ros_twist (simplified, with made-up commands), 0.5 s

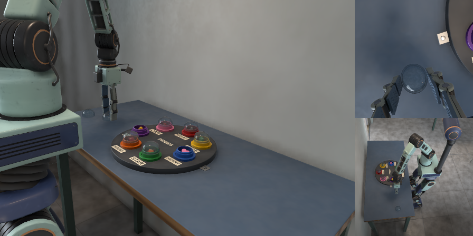R 375 253 63, 0 1 -100, -6 -100 -1, 49. Base. Camera -154 -673 412, 66 68 -33, 73 -69 4

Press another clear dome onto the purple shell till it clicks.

twist: {linear: {x: 0.044, y: -0.215, z: 0.042}, angular: {x: 0.00, y: 0.00, z: 0.00}}
gripper: {position: 0.040}
cmd_vel: {linear: {x: 0.000, y: 0.000}, angular: {z: 0.000}}
